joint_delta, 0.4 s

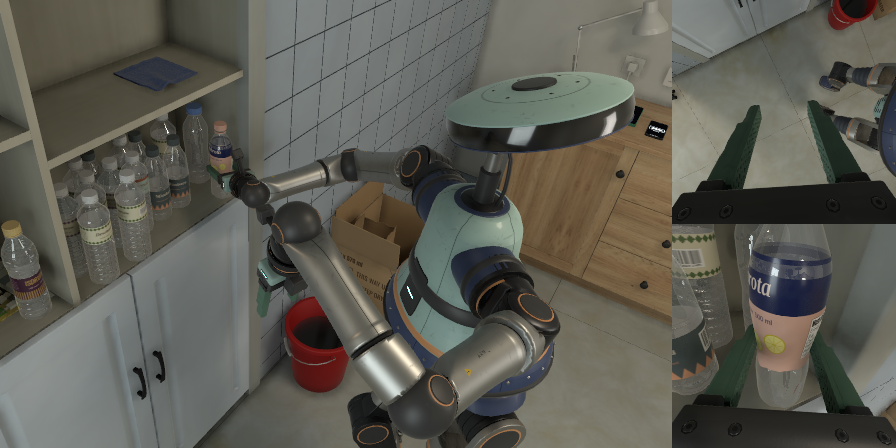R joints 30 59 -36 97 -13 -97 -88, 477 -588 90, 29 -93 -24, -96 -29 -2, 53. L joints 105 36 -73 95 -69 97 1, 428 96 256, 4 -31 -95, -91 -41 9, 50. Torso joints 383. Camera 552 811 988, -22 -76 -61, -97 22 9

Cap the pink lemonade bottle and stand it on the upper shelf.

R413567496715508458522491 L494331433409444503541500
